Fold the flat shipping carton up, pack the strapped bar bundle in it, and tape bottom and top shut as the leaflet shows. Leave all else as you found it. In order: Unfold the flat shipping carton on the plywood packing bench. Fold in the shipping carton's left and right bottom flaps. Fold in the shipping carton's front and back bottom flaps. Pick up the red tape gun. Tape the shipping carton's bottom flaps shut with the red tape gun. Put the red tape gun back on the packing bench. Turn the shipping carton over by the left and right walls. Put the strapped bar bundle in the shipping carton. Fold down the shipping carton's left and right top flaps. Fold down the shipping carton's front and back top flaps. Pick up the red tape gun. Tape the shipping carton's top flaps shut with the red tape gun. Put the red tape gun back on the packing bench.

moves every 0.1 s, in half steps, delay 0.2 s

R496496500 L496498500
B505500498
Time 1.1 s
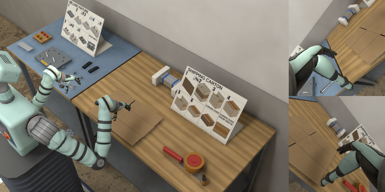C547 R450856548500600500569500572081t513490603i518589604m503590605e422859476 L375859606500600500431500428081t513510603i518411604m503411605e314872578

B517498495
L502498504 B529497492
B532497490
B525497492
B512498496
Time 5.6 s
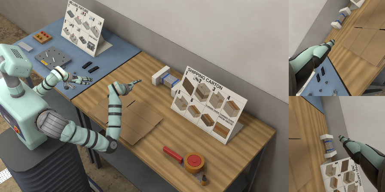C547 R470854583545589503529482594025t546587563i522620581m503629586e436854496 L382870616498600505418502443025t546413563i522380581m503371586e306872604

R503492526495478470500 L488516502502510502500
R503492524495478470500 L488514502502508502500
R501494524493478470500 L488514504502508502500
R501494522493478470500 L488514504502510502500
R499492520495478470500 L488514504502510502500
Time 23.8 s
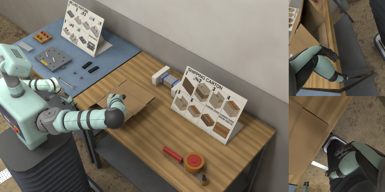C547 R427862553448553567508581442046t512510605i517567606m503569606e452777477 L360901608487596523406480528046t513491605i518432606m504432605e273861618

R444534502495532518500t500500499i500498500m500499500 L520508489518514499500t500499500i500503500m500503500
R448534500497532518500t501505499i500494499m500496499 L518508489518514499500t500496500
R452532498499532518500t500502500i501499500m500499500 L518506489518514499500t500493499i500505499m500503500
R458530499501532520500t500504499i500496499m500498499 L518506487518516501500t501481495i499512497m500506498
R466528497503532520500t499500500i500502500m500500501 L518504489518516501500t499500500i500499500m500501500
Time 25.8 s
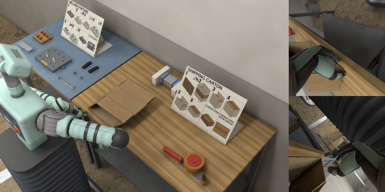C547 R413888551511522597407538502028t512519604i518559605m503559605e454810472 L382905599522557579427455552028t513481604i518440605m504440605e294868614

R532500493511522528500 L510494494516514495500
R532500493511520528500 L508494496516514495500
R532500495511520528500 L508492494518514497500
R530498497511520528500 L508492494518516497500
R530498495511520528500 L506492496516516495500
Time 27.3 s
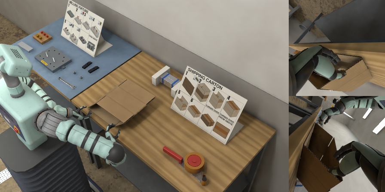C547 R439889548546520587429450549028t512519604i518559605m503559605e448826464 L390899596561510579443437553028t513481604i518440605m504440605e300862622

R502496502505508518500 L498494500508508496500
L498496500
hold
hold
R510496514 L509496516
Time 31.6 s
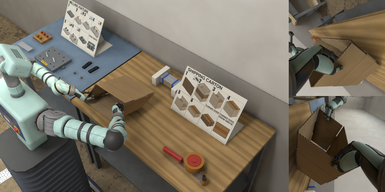C547 R451859562545562565443465574000t514535602i516545604m504546604e450793460 L400869604564536568443464574000t513464603i518453603m504453606e306840640

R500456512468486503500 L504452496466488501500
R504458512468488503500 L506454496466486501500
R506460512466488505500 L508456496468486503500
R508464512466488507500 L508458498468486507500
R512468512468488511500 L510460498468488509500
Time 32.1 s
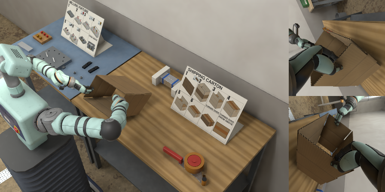C547 R452847564538580546434488574000t514534602i516545604m504546604e449778464 L402857602557558559435488575000t513464603i518453603m504453606e309836642

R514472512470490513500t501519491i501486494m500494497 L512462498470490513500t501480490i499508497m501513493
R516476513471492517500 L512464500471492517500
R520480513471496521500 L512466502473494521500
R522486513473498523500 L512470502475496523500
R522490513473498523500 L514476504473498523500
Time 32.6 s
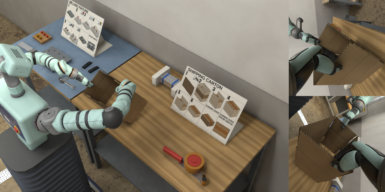C547 R456840567523594524427501568000t513534602i515545604m504545604e451774475 L405848602543579544428501569000t514464603i518453603m508453606e315827645

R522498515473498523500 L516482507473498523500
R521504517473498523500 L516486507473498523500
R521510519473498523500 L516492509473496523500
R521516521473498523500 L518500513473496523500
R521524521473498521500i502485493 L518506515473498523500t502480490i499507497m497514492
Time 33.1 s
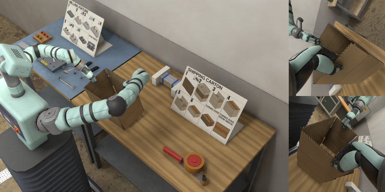C547 R462839570500600499425501566000t513534603i515545604m504545604e454776493 L409843602522595523426501567000t514464603i518454603m508453606e322816646

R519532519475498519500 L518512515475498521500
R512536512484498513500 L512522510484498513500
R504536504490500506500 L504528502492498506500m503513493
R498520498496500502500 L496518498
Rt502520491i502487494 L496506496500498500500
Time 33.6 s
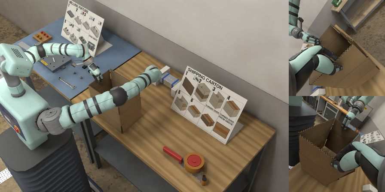C547 R467847575480595477424499565000t513534603i514544604m504545604e452787516 L414847605501600501424500565000t512464603i517454603m500454605e328816644

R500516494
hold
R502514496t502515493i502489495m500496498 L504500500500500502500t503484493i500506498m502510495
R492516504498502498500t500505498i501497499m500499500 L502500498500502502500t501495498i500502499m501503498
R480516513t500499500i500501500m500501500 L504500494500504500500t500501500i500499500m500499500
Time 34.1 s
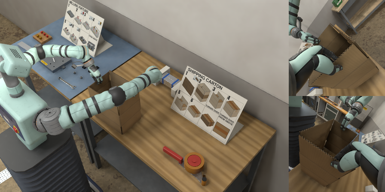C547 R467848575479595476424499565000t514534603i514544604m504545603e452790519 L413850605501600500424500565000t512464603i517454603m501454605e328817643

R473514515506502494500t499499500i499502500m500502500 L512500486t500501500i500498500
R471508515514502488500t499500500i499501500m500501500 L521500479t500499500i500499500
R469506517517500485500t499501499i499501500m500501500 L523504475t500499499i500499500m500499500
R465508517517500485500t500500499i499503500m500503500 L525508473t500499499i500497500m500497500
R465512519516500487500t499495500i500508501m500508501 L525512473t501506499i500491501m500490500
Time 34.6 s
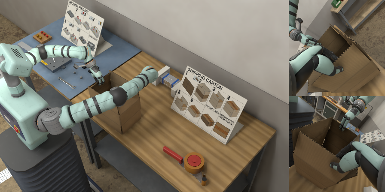C547 R462850579483597480425500566003t514530604i515546604m504546603e453787515 L416850603500600500425500566004t512469604i517452603m501453605e331817642

R467516521518500487500t500497500i501506501m500506501 L525516475t501502499i500495501m501495500
R469522519518500487500t500493500i501510501m500509501 L525522477t502506499i500490502m501492500
R473526515516500487500t500496500i502505500m500505501 L523526479i500494501m502497500
R478530513510500492500t500492500i502508500m500508501 L519530483t502507499i500490501m501493500
R482534513t500496501i502504501m500504501 L515534484t502503500i500496501m501496500
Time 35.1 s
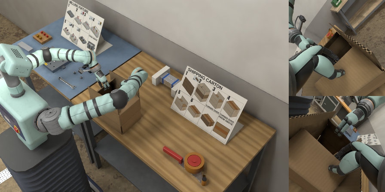C547 R455854585497600496424501566019t513522604i515553605m504553604e454785510 L423854597500600500425500566020t511478604i517445604m502446605e339819637

R486538512t500492501i502507501m500507501 L510538488t502507500i500494501m501493500
R490540508t500495500i501504500m500504500 L508540492t503505500i500497500
R494540502498500496500t500492500i501507500m500506500 L504540494502500502500t503508500i500496500m500494500
R498540498496500494500t500496500i500502500m500502500 L498540498506498504500t503505500i500499499m500497500
R500538496494500494500t500491500i500506500m500506500 L494538500506498506500t502508500i500496500m500495500
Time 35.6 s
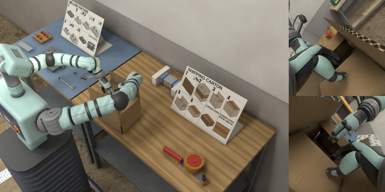C547 R450864589500600500424500565036t513513605i518562605m504563606e454790512 L427863593500600500425500566038t512487604i517435606m504437605e342825633

R504536494494500492500t500494500i500503500m500503500 L492536504506500506500t502506501i500498500
R508532490494502492500t500491499i500507500m500507500 L490532508506500506500t502508500i500495500m500494500
R508528490494502494500t499495500i500503500m500503500 L488526510506500506500t502506501m500497500
R508522490496500494500t500491499i500506500m500506500 L488522508506500504500t501508500i500494500m500495500
R508518490496500494500 L488518508504500504500i500496500
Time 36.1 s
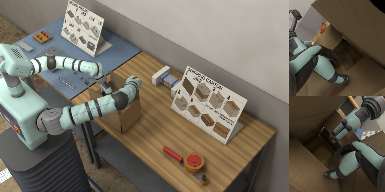C547 R451873588507600494425509566050t513506604i518569605m504569605e454793515 L426873594494600505425492566051t514494604i517431605m504431605e344827631

R506512492496500496500t500491499i500506500m500506500 L490512506504500504500t500509500i500494500m500494500
R502504494t500492500 L492504504
R500480496 L496478502
R498452498t500495500 L496452500t499505499
R498434500t500497500 L494436496500500498500t498504499
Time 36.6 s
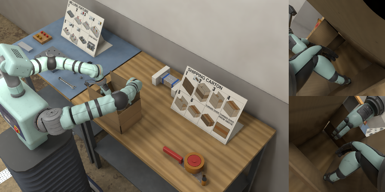C547 R454878586510599491425514565065t513499604i518576605m504576605e453794516 L424878595490599509426486565064t515500605i517423605m503424605e343828630

R496428502502500502500t499499500 L492428492498500496500t498501499
R496428502502500504500t500501500 L492426490496500496500t499499500
R496426504504500504500t500505500e494462496 L494426490496500498500t499496500
R496416508506500506500t500506500e494464494 L492418486494500496500t500496500
R496412510506500508500e494470494 L491412480492500492500t500496500
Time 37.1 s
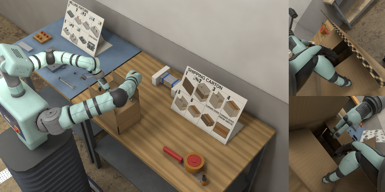C547 R454862587509599492425512565069t512495604i518577605m504577605e453785513 L423861594492599508425489565068t513503604i517423605m503423605e343819634

R496436510508500510500 L487436474490500490500
R496464512510498510500 L487464476490500490500
R496484508506500506500 L491484484494500494500
R498494502
hold
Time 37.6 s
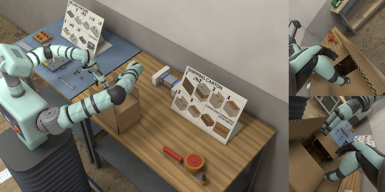C547 R453844590502600499425502566063t513501604i518577605m504577605e452778510 L421844588500600501425499566064t513499604i517422605m503423605e341812637

hold
hold
hold
R494498500
R494498500 L496498500
hold
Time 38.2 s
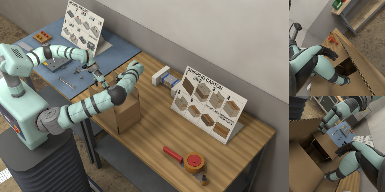C547 R453844590501600500425500566063t513501604i518577605m504577605e452778510 L421843588500600500425500566063t513499604i517422605m503423605e341813637

hold
R513472524500512500500 L481472473500512500500
R530452551500522500500 L464452449500524500500
R534468563500516500500 L460468437500518500500
R532496563 L462498435
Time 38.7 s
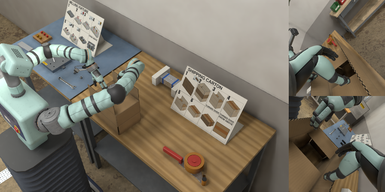C547 R455840594500600500429500570063t513501604i518577605m504577605e452778512 L419840584500600500429500570063t513499604i517422605m503423605e341811637

R524526547 L469528455
R511548522 L481546479
R492548496 L504546502
R473534475 L523534521
R465518465 L529520527
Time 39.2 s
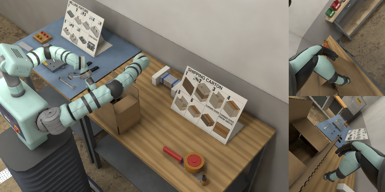C547 R462845605500600499432500573063t513501604i518577605m504577605e448785527 L412845573500600500433500574063t513499604i517422605m503423605e342813637

R463506465 L529508527
R465508469 L529508529
R465516471 L531516533
R467524471i502499500 L529524533
R471530473 L527528529m496501500
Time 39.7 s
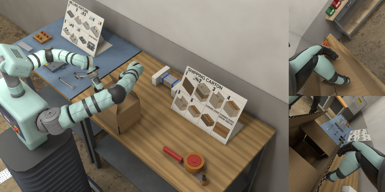C547 R453850597501600501433500574064t512501604i515578605m504577605e452783516 L420850580500600500434500575064t513499604i517422605m506422605e343817635

R475534477i504500500 L523532525
R477536479i505499501 L519534523m495501500
R481534483t502500501 L513532516m496501501
R486528490 L508524510m496501501
R492496494t501500500i504499500 L504494506
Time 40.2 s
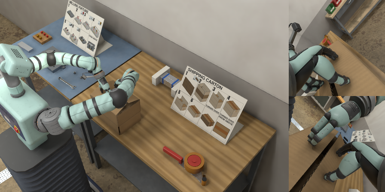C547 R447858592500600501433500574064t512501604i516578605m504577605e453784511 L427858586500600499433501575064t513499604i517422605m504422605e345821632

R496458498i503498500 L500458504
R496426500t500502500i500498500m500499500 L498426502
R496406498t499500500i499500500m500501500 L496406498
R496400498i498500500 L496400498
R496410500m500501500 L496410498m502500500
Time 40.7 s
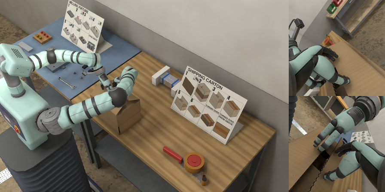C547 R446849591500600500432500574062t513502605i519577605m504577605e453780509 L428849588500600500433500574063t513499604i517422605m501423605e346817632

R496446500 L496444500
R498480500 Lm502499500
L498496500
hold
hold
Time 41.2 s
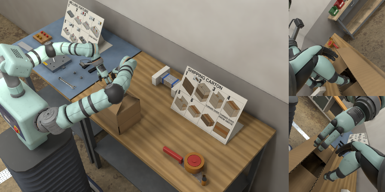C547 R446834590500600500432500574063t513501605i518577605m504578605e451771506 L428834587500600500433500574063t513499604i517422605m503423605e348806633

hold
B500498500
B500494500
R498498498 B500487500
B500479500
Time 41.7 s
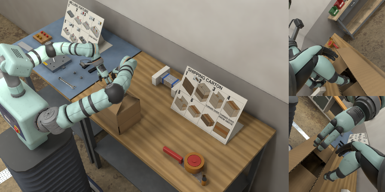C547 R446834590500600500432500574063t513501605i518577605m504578605e451771506 L428834587500600500433500574064t513499604i517422605m503422605e348806633

B500472500
B500466500
B500460501
B500453501
B500448500
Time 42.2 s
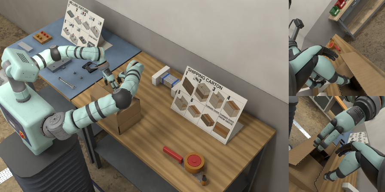C547 R456834580500600500432500574063t513501605i518577605m504578605e460771497 L438834577500600500433500574064t513499604i517422605m503422605e357806624

B500444500
B500440500
B499437501
B499434501
B500431500
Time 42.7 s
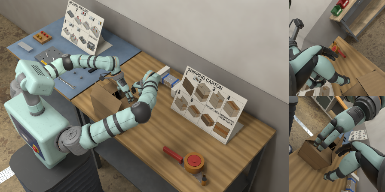C547 R478834559500600500432500573063t513501605i518577605m504578605e480771476 L459834555500600500433500574064t513499604i517422605m503422605e377806603

B500430500
B500430501
B500430501
B500431500
B499433500
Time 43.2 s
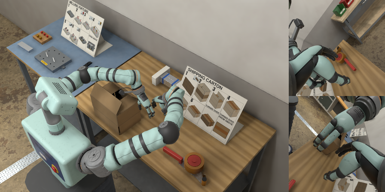C547 R505834531500600500432500573063t513501605i518577605m504578605e507771450 L486834528500600500432500574064t513499604i517422605m503422605e404806576

B499435500
B500439501
B500442501
B500447500
B500452500
